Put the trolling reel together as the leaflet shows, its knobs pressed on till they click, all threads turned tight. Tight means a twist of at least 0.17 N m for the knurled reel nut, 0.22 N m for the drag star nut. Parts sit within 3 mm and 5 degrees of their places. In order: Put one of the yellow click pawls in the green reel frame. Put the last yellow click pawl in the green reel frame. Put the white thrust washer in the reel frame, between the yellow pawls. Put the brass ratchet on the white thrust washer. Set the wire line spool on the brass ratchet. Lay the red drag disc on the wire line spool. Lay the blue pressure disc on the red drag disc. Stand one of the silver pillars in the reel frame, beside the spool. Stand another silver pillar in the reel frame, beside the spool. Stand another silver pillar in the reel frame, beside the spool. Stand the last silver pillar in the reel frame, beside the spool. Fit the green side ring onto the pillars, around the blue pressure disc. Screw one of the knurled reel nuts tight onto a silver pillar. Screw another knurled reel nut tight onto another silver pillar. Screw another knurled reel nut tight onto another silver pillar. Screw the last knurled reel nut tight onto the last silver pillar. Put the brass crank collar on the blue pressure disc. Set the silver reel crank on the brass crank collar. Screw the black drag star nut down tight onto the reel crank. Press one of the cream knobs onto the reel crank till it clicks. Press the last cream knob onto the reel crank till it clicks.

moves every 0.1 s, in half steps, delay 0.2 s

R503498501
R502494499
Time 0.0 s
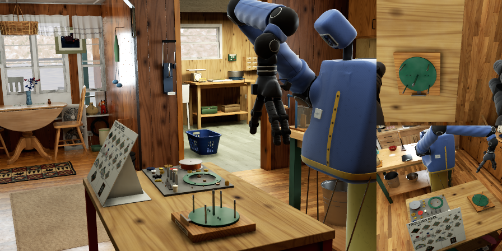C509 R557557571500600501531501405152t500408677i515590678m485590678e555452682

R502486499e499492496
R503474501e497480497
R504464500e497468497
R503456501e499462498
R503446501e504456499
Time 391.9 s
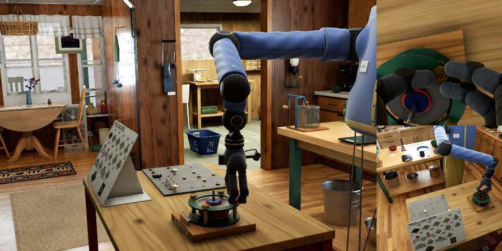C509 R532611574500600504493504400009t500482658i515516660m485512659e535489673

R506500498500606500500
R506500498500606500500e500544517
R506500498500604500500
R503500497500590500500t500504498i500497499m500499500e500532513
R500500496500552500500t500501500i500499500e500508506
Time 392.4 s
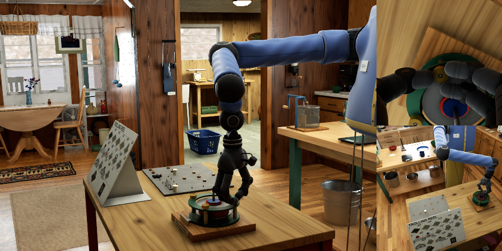C509 R533611574504600502415504448009t500483658i515516660m485513659e535499676

R500500496500520500500t500499500i500501500m500501500e499492498
Rt500497500i500503500m500503500
Rt500496500i500504500m500505500
R500498496t500496500
Rm500504501
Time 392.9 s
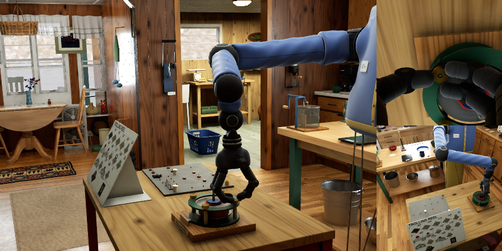C509 R533612574504600501403504477012t500481658i515518660m485513658e535499677

R502498499500488500500m500503501
R503496501500450500500m500503501
R502496499501416502500m500503501e501470478
R503496497501402502500
R503498497500400500500
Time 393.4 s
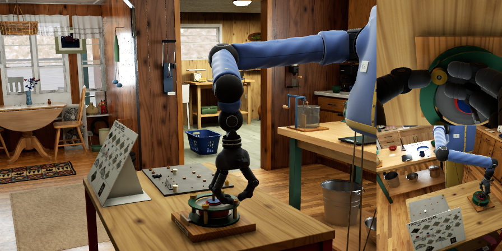C509 R533611574504600502411504455019t500478658i515520660m485518659e535495675

R504500499500398500500e501466480
R502496499501396502500
R501496497501396502500
R504502499500394500500e503464486
R501494497500394500500
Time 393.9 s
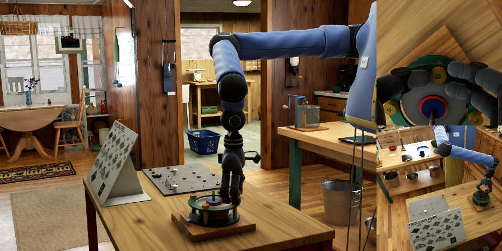C509 R533611573501600505484505401020t500477658i515520660m485520660e536485670

R504496499500394500500t500501501e506458487
R503494497498394501500
R504500499500394500500t500501500
R504496499500396500500e507458489
R504500499500396500500
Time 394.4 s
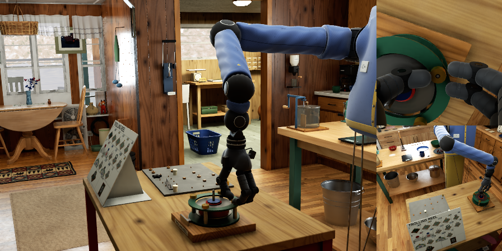C509 R533611573497600503573504432020t500478659i515520660m485520660e537474667

R504498499498394501500
R504498499498394501500e509458490
R504498499500394500500
R503498497501394502500
R502498499498394501500
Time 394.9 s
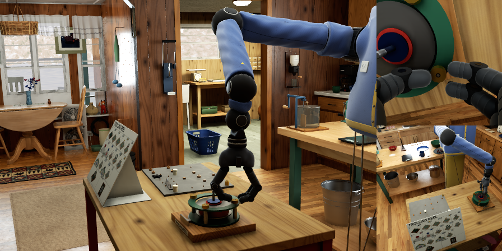C509 R533611573496600499598504522019t500478658i515520660m485520660e540461663

R502498499498394501500e513462482
R503498501500396500500
R504498499500396500500
R502498499498394501500e519466470
R502498499498394501500
